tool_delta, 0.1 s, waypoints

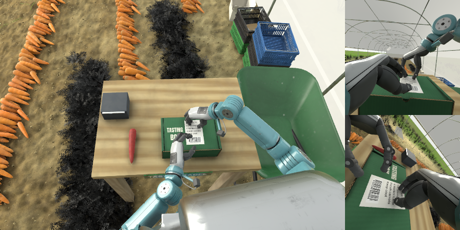R 125 823 435, 0 100 4, -92 -2 39, 24, tips 15 28 124, 21 67 125, 4 67 126. L 103 798 339, 61 51 61, 42 45 -79, 31, tips 15 -24 125, 21 -70 126, 4 -70 126. Base. Camera 929, 3 86 50, 100 -4 0

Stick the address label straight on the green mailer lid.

R525487494499500500501t500500500i500500500m500500500 L473456450510496497528t500515500i500485500m500486500 B500500500
